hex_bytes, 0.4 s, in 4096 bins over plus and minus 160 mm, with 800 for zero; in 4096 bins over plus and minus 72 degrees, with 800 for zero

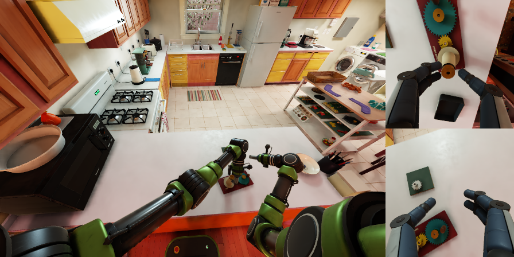R 427 738 445, 7 82 57, 99 2 -15, 54, tips 0 -36 146, 12 35 147, -12 35 147. L 245 768 330, 1 100 0, 0 0 -100, 31, tips 0 25 145, 12 -23 147, -12 -23 147. Base. Camera 1808, 0 72 69, 100 -1 0

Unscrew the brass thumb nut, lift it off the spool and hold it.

7FF7FB7FB8008008009108008008008008008008008008008017FC7FA8047FC7F8D218007C6800800848801800842801800800800
